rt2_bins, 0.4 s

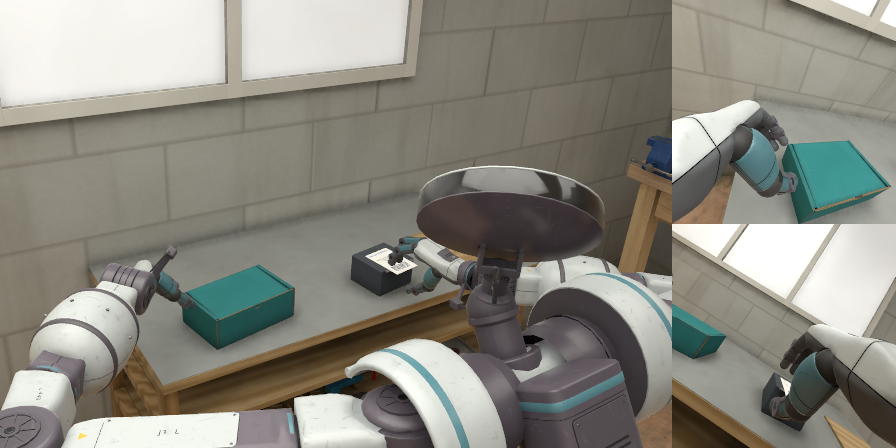R 679 -278 936, 69 12 -72, 71 11 70, 54, tips 22 21 153, 30 95 155, 5 95 154. L 826 225 948, 13 -70 -70, -99 -16 -1, 51, tips 21 -22 153, 30 -93 154, 6 -94 154. Base. Camera -423 693 1784, 73 -51 -45, -55 -83 5

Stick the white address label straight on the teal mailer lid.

0 140 73 115 133 96 128 139 128 128 128 128 128 128 128 128 128 128 128 128 128 128 128 145 128 128 128 128 128 128 128 128 128 128 128 128
